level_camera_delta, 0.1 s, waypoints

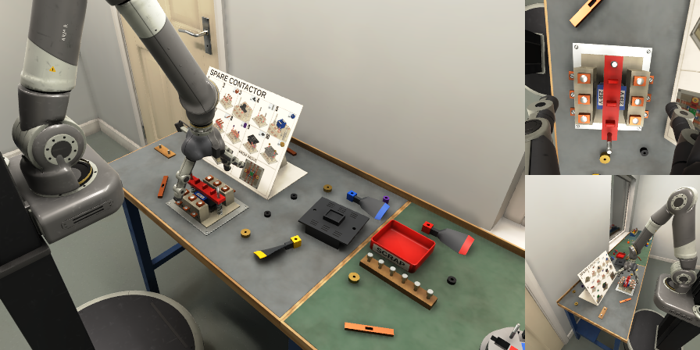R -178 729 954, -7 99 10, 70 -2 71, 152, tips 0 -91 176, 30 124 157, 0 89 178, -30 118 163. Base. Camera 831, -1 60 80, 100 1 0

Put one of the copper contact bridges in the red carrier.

R494489508500485500482t500511499i500499501m500488500r500507494 B500500500
